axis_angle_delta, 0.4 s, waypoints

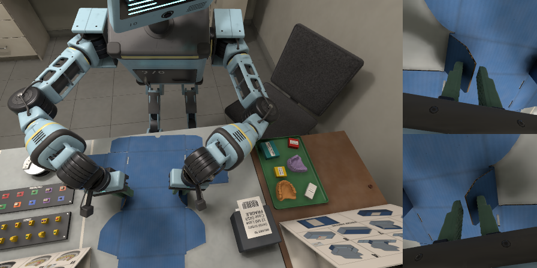R 613 -116 884, 0 33 -95, 2 -94 -33, 23. L 609 58 883, 1 -32 -95, 2 -95 32, 22. Base. Camera 848 93 1607, -54 6 -84, 5 100 4

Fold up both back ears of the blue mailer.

right position: 0.0 2.8 -3.4; rotation: 1.00 0.02 0.00 11.0; gripper: 2.2
left position: 0.1 -2.8 -3.4; rotation: -1.00 -0.04 -0.01 11.3; gripper: 2.2
base: 0.0 0.0 0.0
